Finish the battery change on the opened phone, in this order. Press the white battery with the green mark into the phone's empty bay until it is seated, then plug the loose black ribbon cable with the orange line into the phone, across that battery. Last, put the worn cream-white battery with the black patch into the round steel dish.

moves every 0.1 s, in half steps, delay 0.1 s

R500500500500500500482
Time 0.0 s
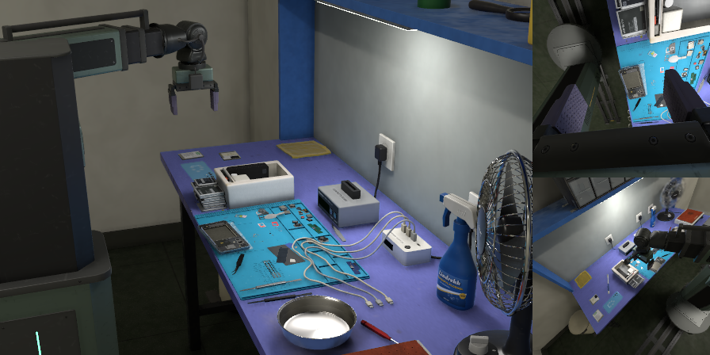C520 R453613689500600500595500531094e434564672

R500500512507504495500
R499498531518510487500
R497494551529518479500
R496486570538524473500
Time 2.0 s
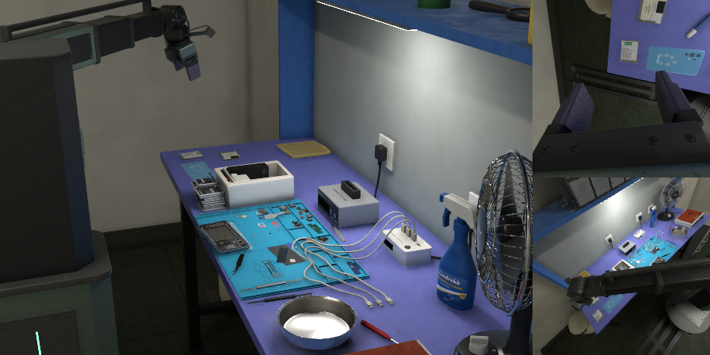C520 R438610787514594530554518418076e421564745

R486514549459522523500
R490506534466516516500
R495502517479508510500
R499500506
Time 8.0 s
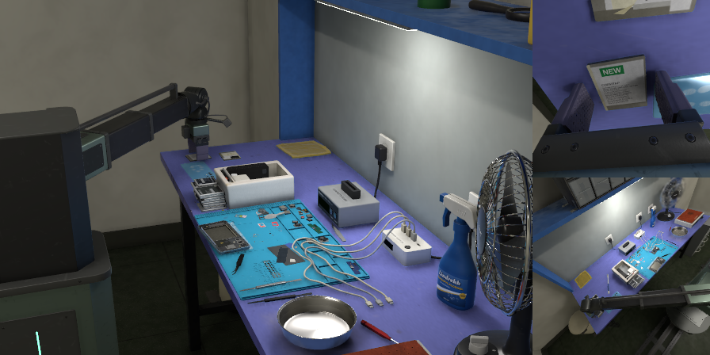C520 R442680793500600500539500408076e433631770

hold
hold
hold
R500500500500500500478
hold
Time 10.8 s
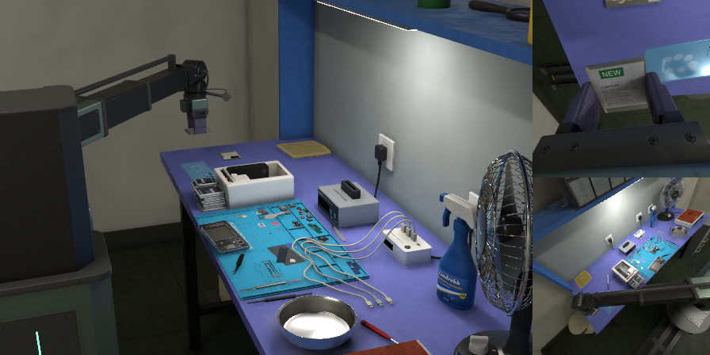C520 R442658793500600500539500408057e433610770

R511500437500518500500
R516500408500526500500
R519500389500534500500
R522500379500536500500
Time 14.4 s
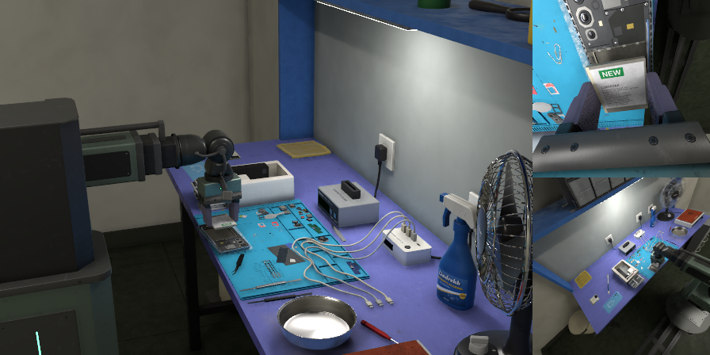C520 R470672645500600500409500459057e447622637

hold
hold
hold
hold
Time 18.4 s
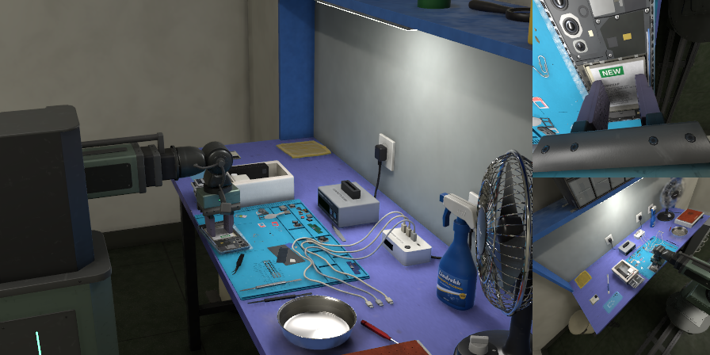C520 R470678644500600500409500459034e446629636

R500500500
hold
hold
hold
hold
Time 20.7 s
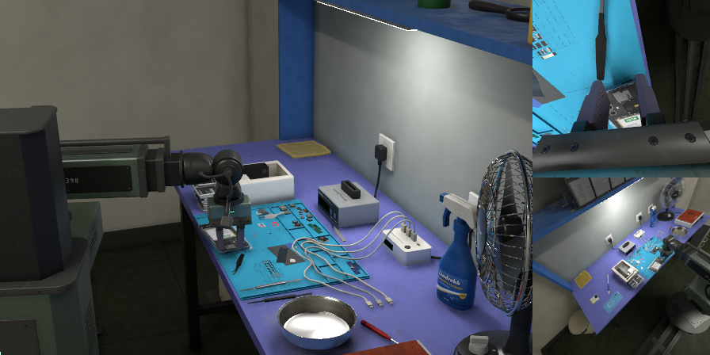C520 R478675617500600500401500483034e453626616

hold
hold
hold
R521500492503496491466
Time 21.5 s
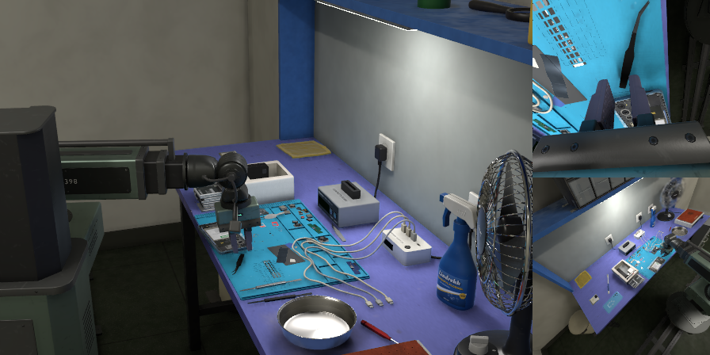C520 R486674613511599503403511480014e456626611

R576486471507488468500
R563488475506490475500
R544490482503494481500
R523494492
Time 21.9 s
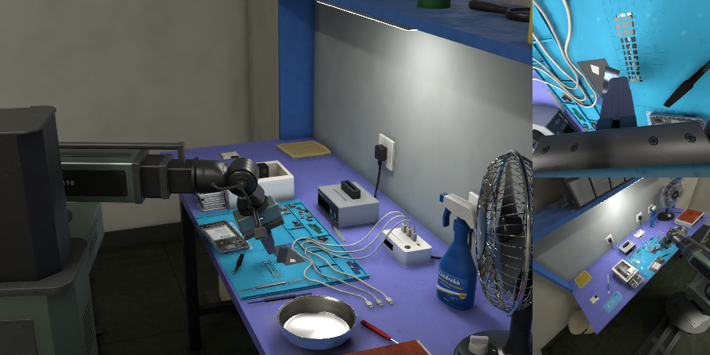C520 R502672607531594510409533473000e462626604

R508498497499500496500
R500498500500500498500
hold
R500502500
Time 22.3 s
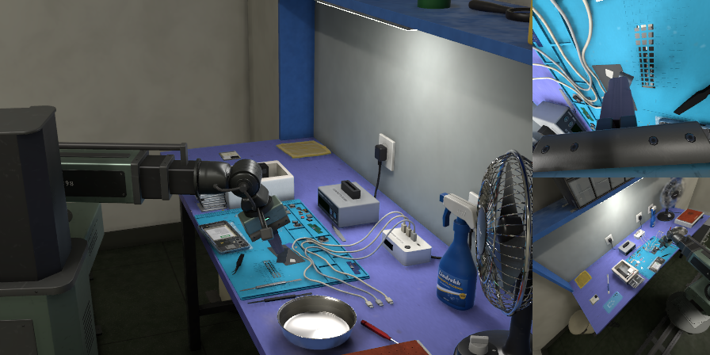C520 R505671606536593511411537472000e463626603

R500510500e500510500
R500524500e500524500
R500534500e500536500
R500534500e500534500
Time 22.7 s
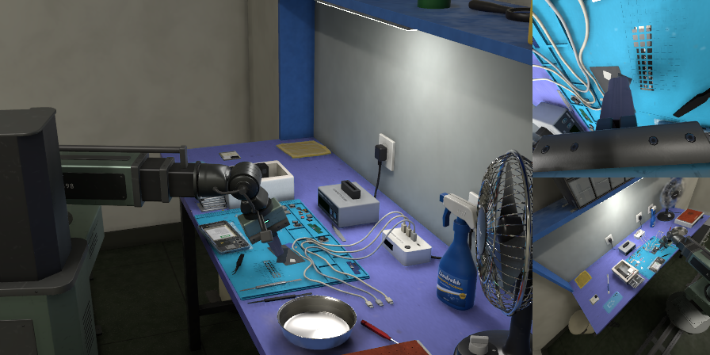C520 R505673606536593511411537472000e463628603

R500522500e500522500
hold
hold
hold
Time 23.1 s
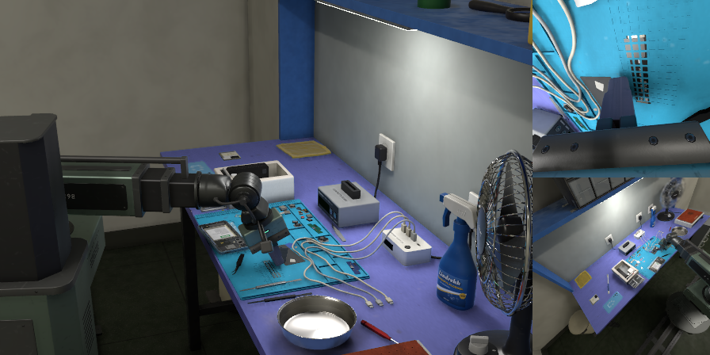C520 R505678606536593511411537472000e463633603

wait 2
R500502500
R500504500
R500506500
R500506500
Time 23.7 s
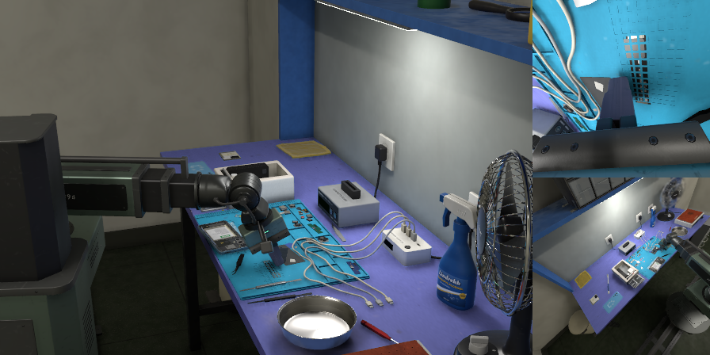C520 R505679606536593511411537472000e463633603

R500506500
R500506500
hold
hold
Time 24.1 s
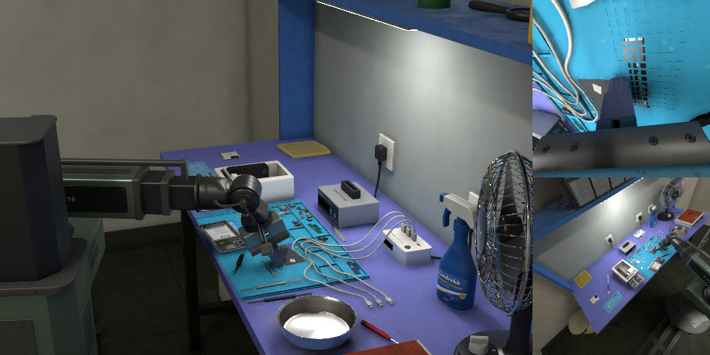C520 R505680606536593511412537472000e463635603

hold
R496500501
R492500501500498500500
R486500500500492502500
R480502499500486502500
R480502499500478502500
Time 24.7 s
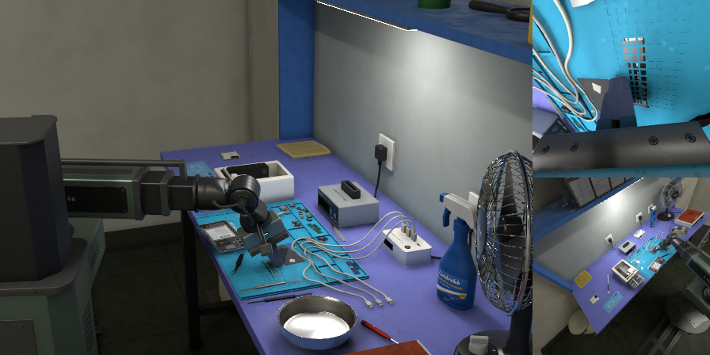C520 R504680606536592512412538470000e462635602

R479502498498470502500
R481502497498468502500
R483500497498470502500
R481502493498470502500
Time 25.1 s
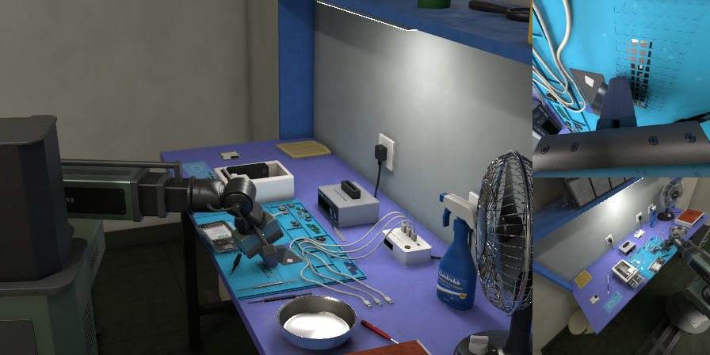C520 R501680606533592519420539454000e460635600

R483502493498470502500
R482502491498472502500
R482502489498470502500
R478502488496470503500
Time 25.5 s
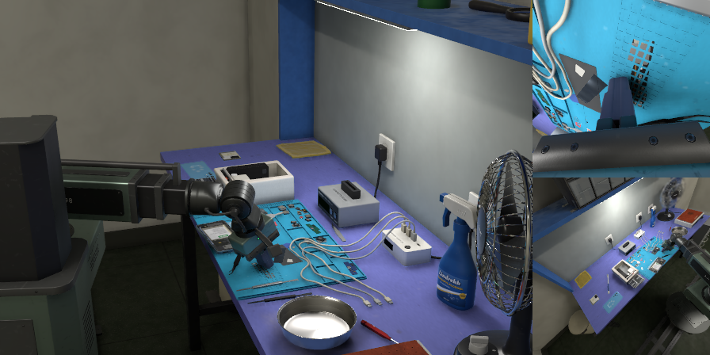C520 R498680605529592526432539438000e459635596

R481504487496470503500
R481504485496470503500
R481504483496470503500
R483502483496470503500
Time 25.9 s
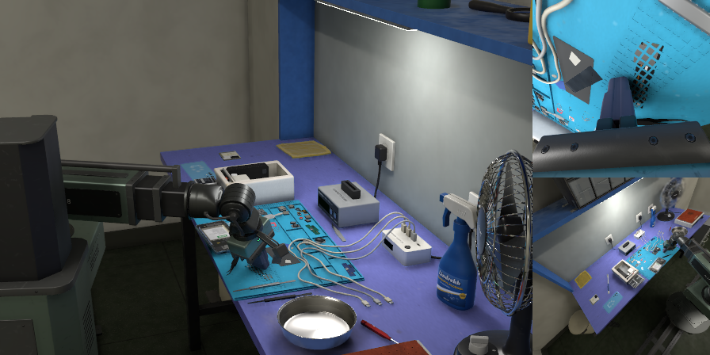C520 R495680604523592532447539425000e460635593

R485502482496470501500
R484504480496470501500
R489504484496470501500
R489502482496470501500
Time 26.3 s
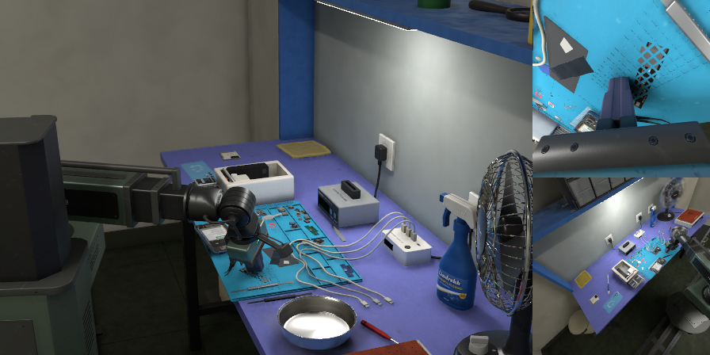C520 R492680601515592536464539415000e460635589

R488502478496470501500
R490504477496470501500
R493504481496470501500
R492502479496470501500
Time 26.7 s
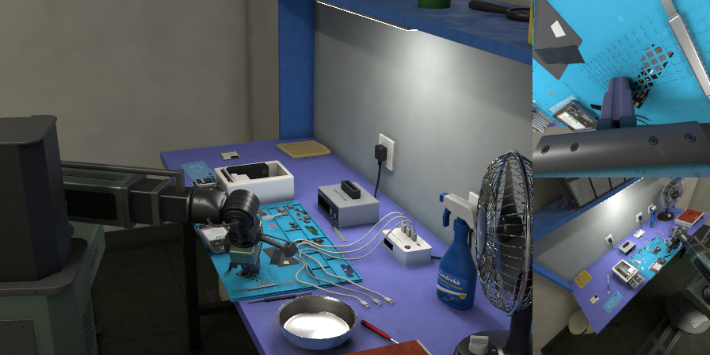C520 R490680598507592538483539409000e463635585

R492504475496470501500
R494504479496470501500
R497502480496472499500
R498502478496478499500
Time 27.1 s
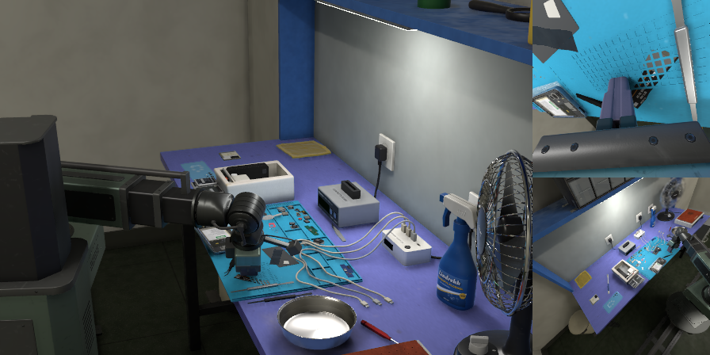C520 R489680595498592539503539408000e466635583

R499504482498484500500
R501504492498490500500
hold
R501502494
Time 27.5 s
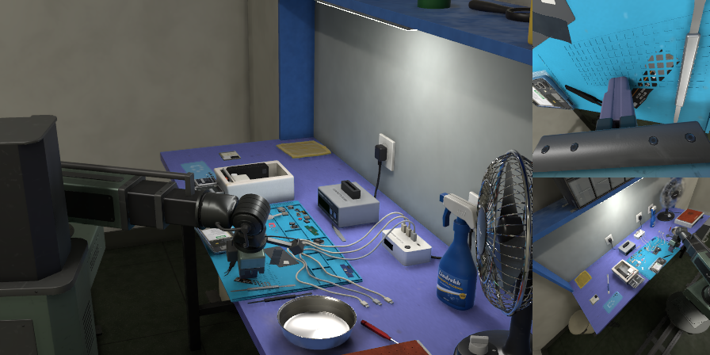C520 R488680593493592538515539409000e468635581

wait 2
R501496494e498494500
R501490494e498488500
R502490498e498488502
hold
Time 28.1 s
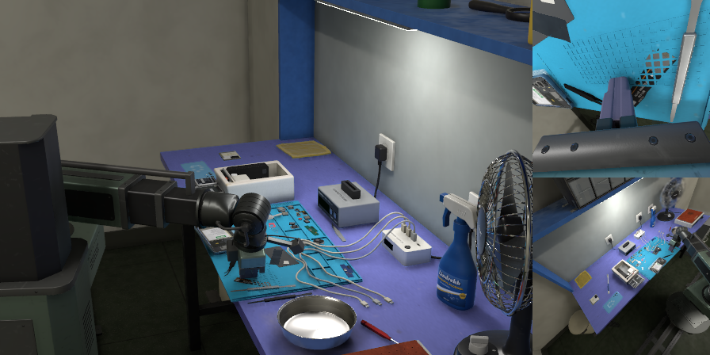C520 R489679592493592538515538409000e468634581

R500500500
hold
hold
R508500497500506490500
R515500493498514478500
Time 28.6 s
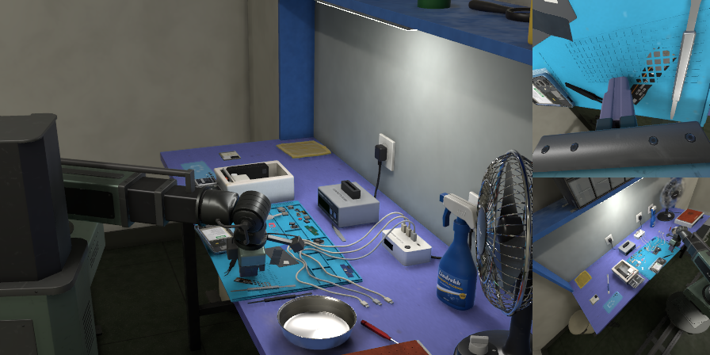C520 R489678592495593537515538409000e468633581

R521498490497522470500
R528496487496528464500
R531494482494534465500
R535494480489538471500
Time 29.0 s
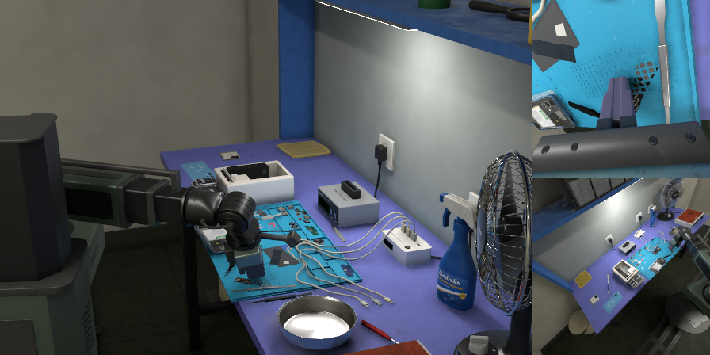C520 R494678589523592533506533406000e461633581

R536498475480538481500
R534502474474538488500
R532502474468538493500
R528500475467536498500
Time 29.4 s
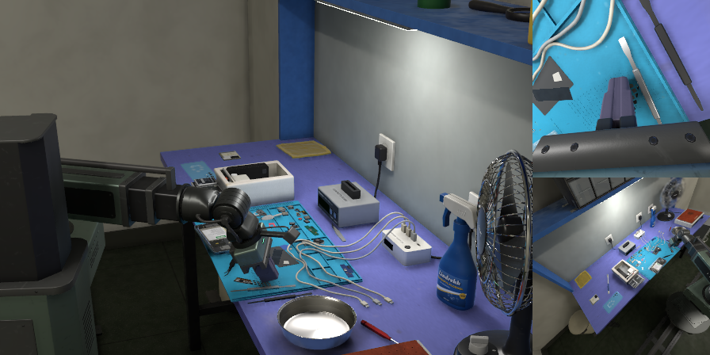C520 R502678584540591509482518403000e458633585

R521498480474530501500
R514498487480520501500
R507498493488510502500
hold
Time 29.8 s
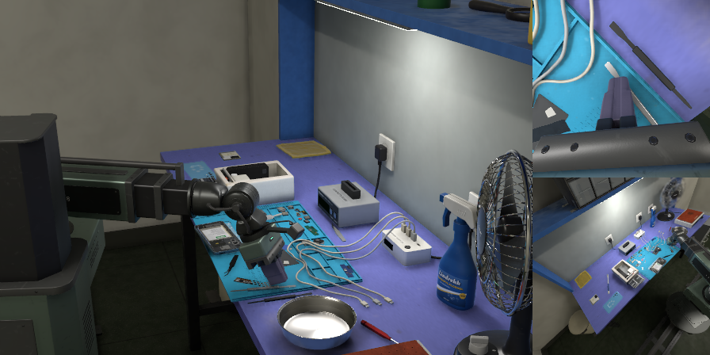C520 R506677580540591485464501407000e462633592

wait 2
R500500500
R500502500
R500504500
R500506500
R500508500
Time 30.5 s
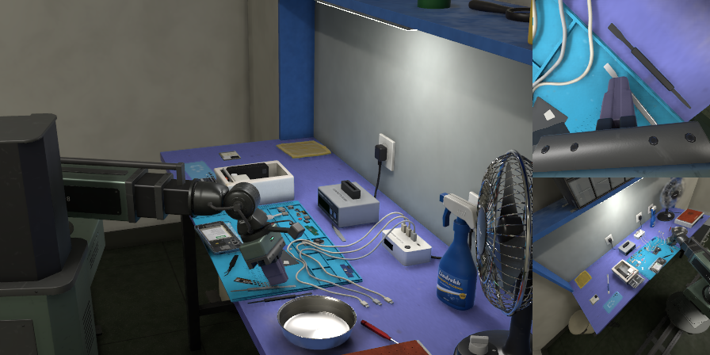C520 R506677580540590484464500407000e462633593

R502500500e500498500
R502502500500500500500
hold
hold
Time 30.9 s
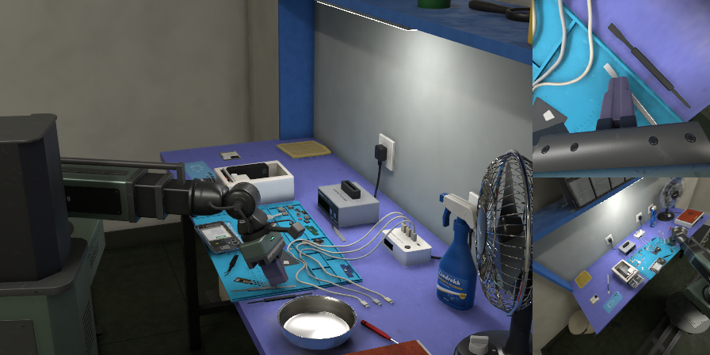C520 R506677580540590483464499407000e462634593

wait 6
R500502500
R496502503
R492502503
R487502504504500501500
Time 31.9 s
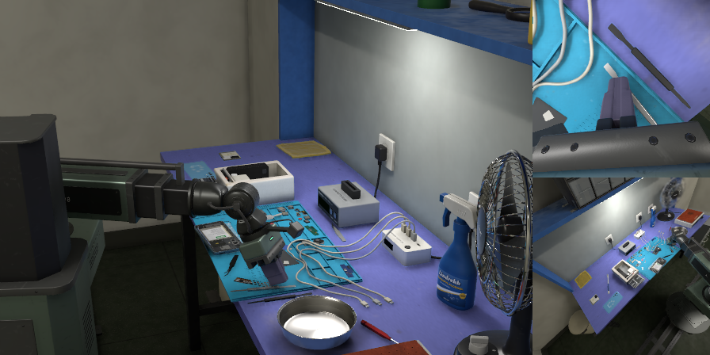C520 R506677580540590482464498407000e462634593

R483502505
R482502503
R489500504
R489500504
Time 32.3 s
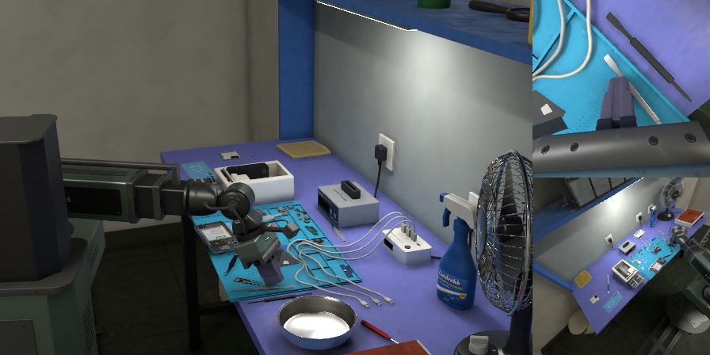C520 R503678581540590484464499407000e459634594

R489500504
R489500506
R489500506
R489502504502500502500
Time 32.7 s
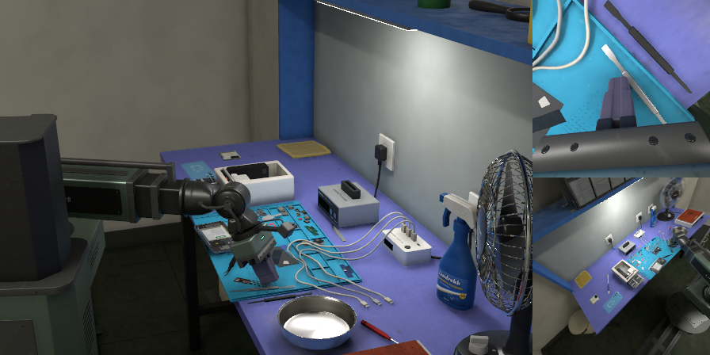C520 R501678582540590484464500407000e457634595

R490502504
R490500504
R489500504
R489500504
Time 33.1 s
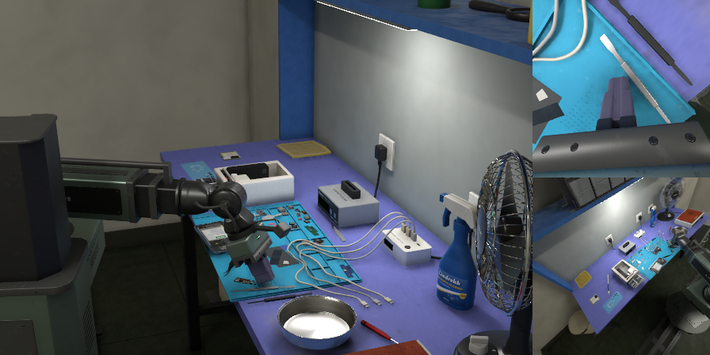C520 R498678583539591485464500407000e455634595

R489500506
R489500506
R489500504
R489500504
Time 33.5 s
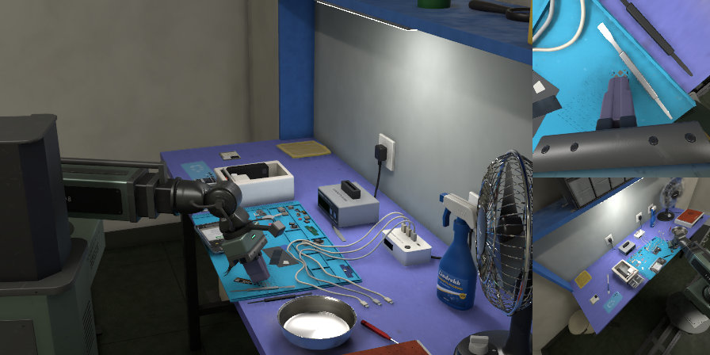C520 R496678584539591485464500407000e452634596

R490500504
R494500503
hold
hold
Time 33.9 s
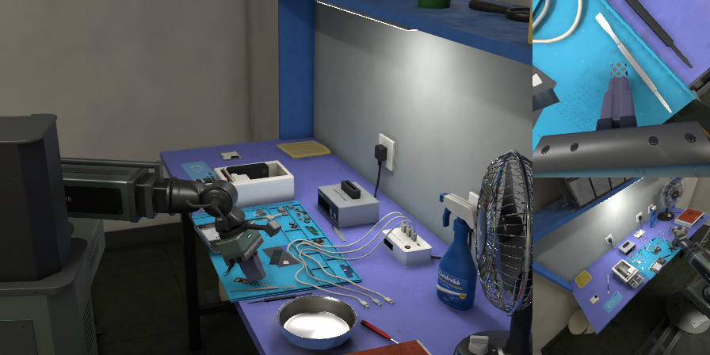C520 R494678585539591485464500407000e450634597

hold
R500496500
R500486500e500486500
R500476500e500474500
R500474500e500474500
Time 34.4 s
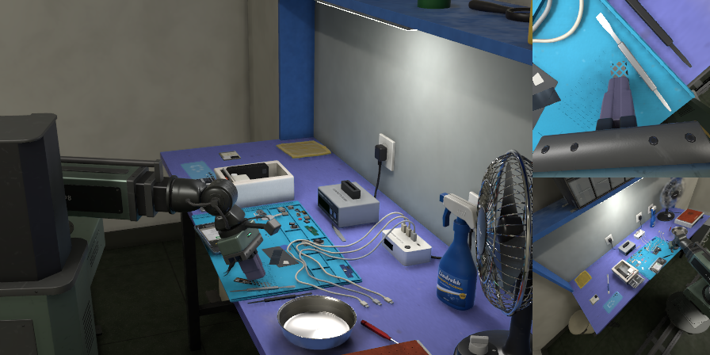C520 R494677585539591485464500407000e450632597

Re500484500
hold
hold
R481506507504502510524
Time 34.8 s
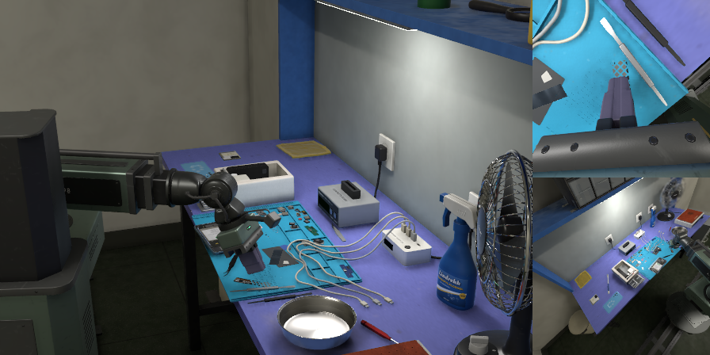C520 R494673585539591485464500407000e450629597

R460512515509500519500
R443516522511500527500
R432516528512500532500
R426514531514500534500
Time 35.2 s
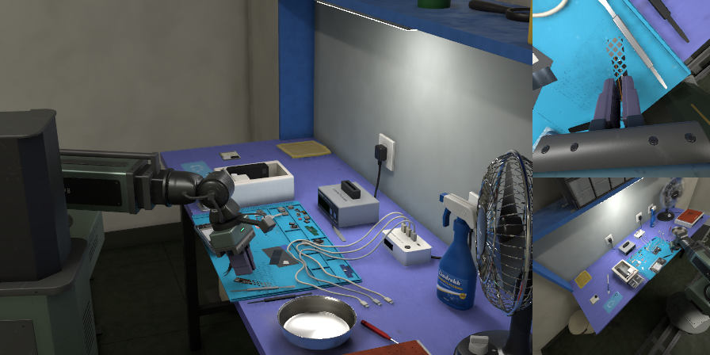C520 R486676588527596490463501407015e448629597

R430510528514500532500
R456506518510500523500
R485502507
R498500500
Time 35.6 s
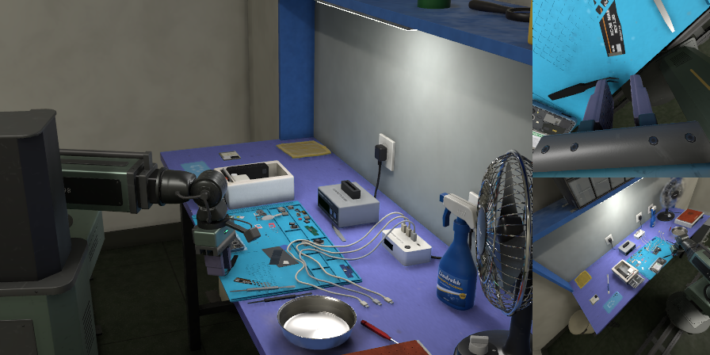C520 R472678594507600498463501407024e445629598

hold
hold
hold
R516500499512500498476
R536498498525500494500
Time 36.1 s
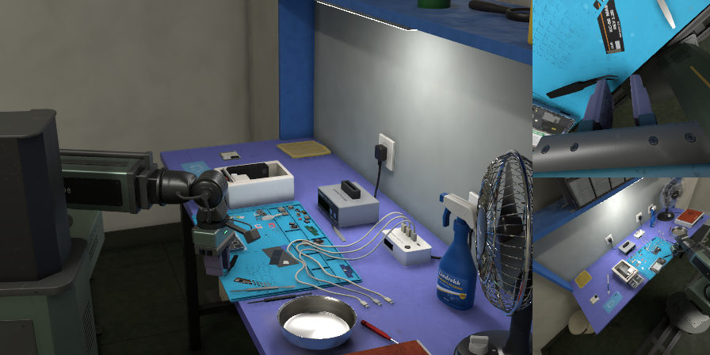C520 R472678594505600499463501407024e445629598

R552494497535500492500
R559486498541500491500
R550484497535500490500
R536486498525500492500
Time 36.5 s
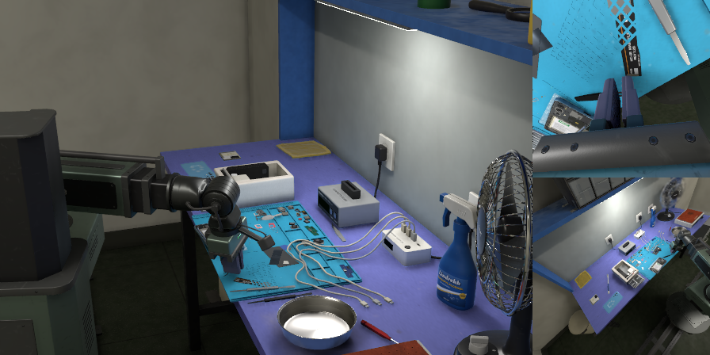C520 R483676593511597523464526410000e453629588

R518492499513500496500
hold
hold
hold
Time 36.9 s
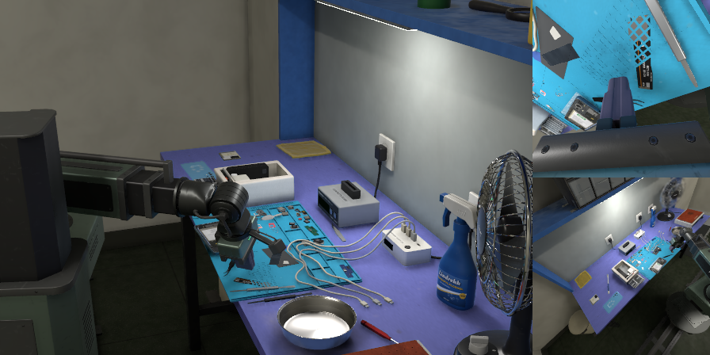C520 R487674593514593535465537414000e457629583

hold
R500510500e500510500
R500522500e502522500
R500528500e500528500
R500520500e502520500
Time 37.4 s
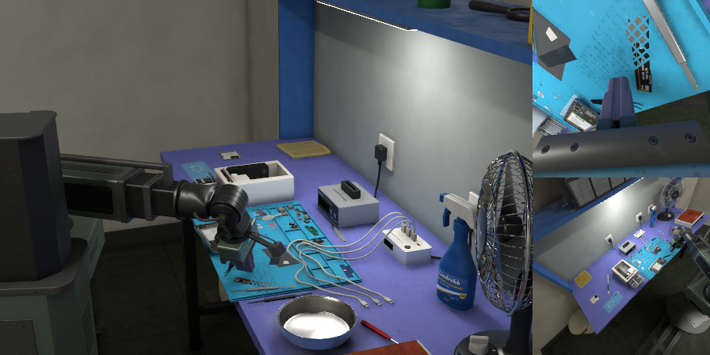C520 R487676593514593534465537414000e456631584

hold
hold
hold
hold
hold
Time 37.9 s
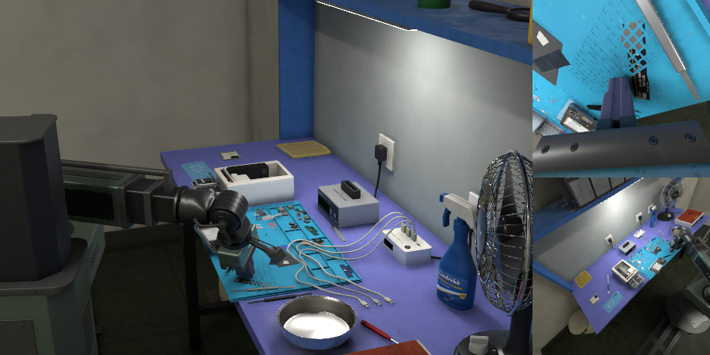C520 R487679593514593534465537414000e456634584

R500502500
R500504500
R500504500
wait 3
R500502500
R500504500
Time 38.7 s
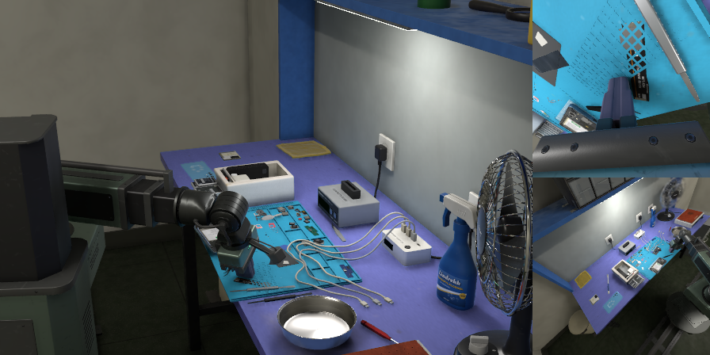C520 R487679593514593534465537414000e456634584

hold
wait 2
R500502498
R499502496
R497500492
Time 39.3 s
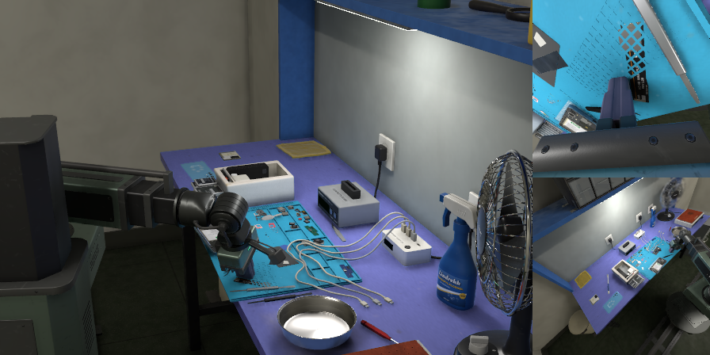C520 R487680593514593535465538414000e456635583

R494500491500496502500
R494502487498490502500
R494502487498486500500
R494502487498484500500
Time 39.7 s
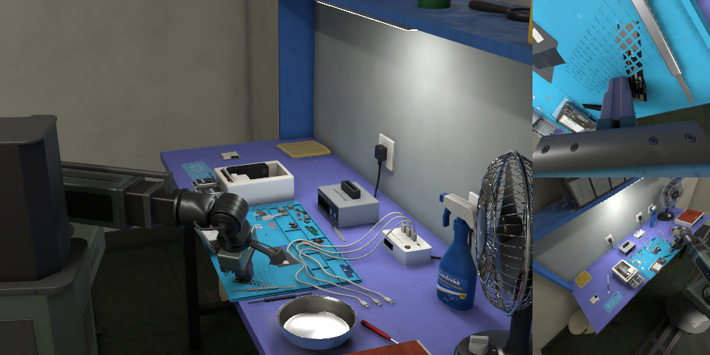C520 R487680592512593536469538413000e457635582

R494502489498482500500
R495502493498484500500
R494502489498484500500
R496502490500484500500
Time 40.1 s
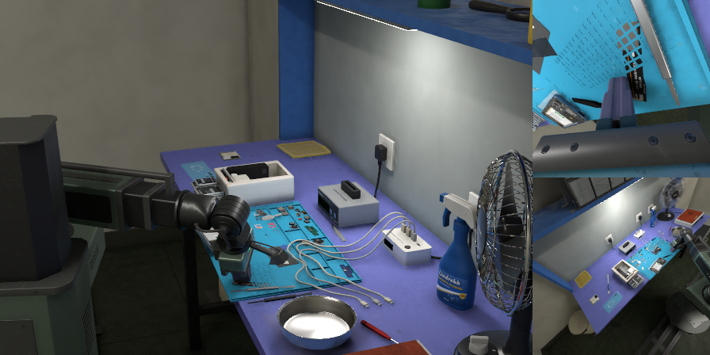C520 R485680590508593536480537409000e458635580

R496502490500484502500
R496500489500484502500
R498500490500482500500
R498502488498482500500
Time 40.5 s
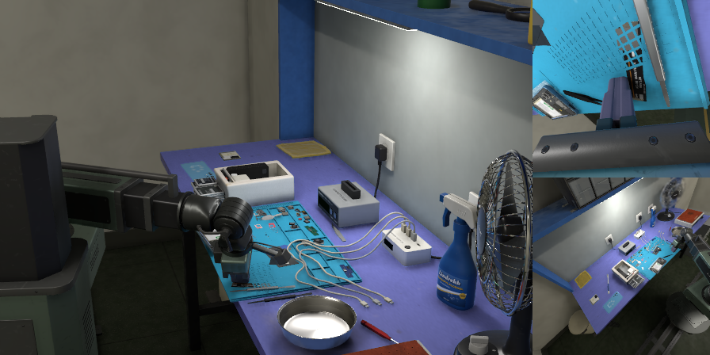C520 R484680588503592538491538408000e459635578

R498502490498484500500
R498502490500488500500
R499502492498490500500
hold
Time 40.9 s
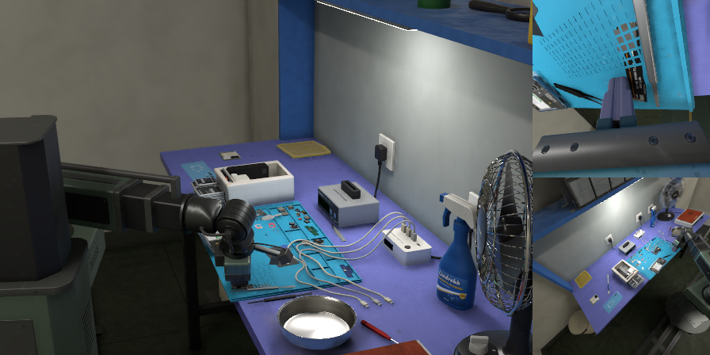C520 R484680586499592538501538408000e461635576

R500500500
hold
hold
R500500500
R500496500
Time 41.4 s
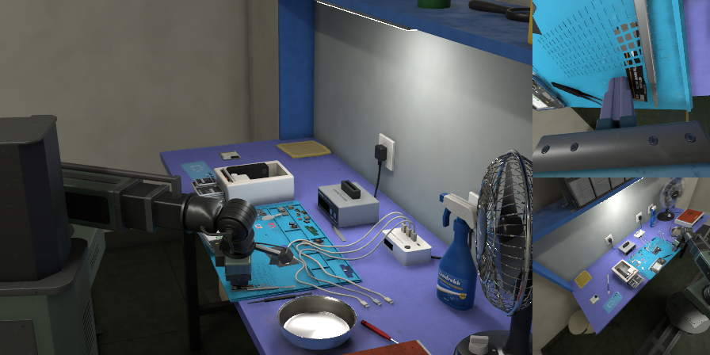C520 R484680586499593537502537407000e461635576

R500488500e498488500
R500486500e498488500
hold
hold
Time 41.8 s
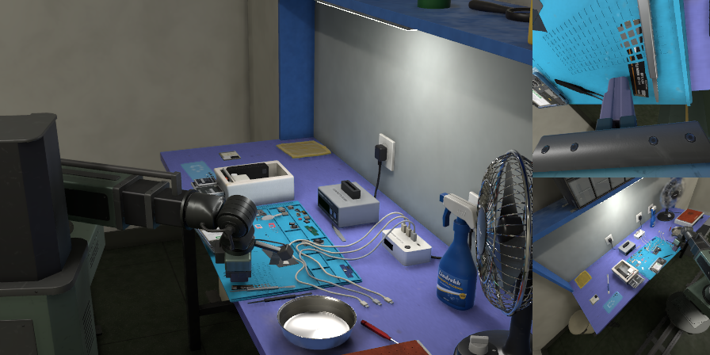C520 R484678586498593537502537407000e461633576

hold
R510500500502502487500
R522498498502504475500
R532496498498506468500
R542494497494506463500
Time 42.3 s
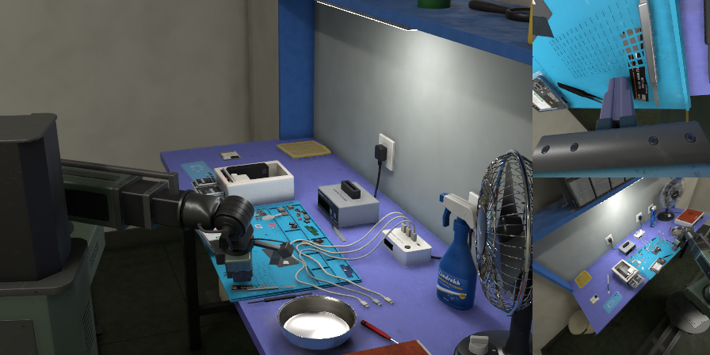C520 R486678586507592538504538407000e459633576

R550496495484506464500
R556500492475508472500
R555502490466508478500
R549500489462508482500
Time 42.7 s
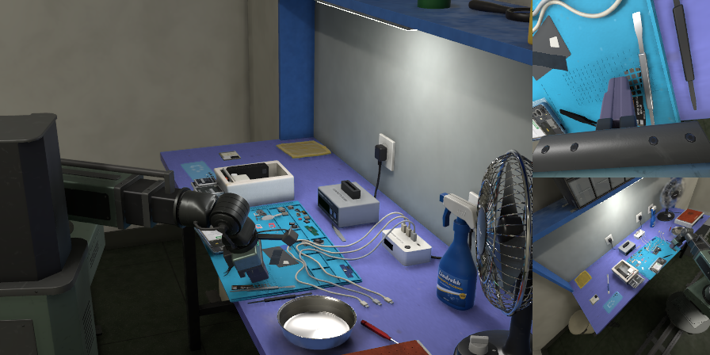C520 R497677585531591527508525404000e458633580

R537498494467506487500
R526498496476504492500
R513498496487502496500
hold
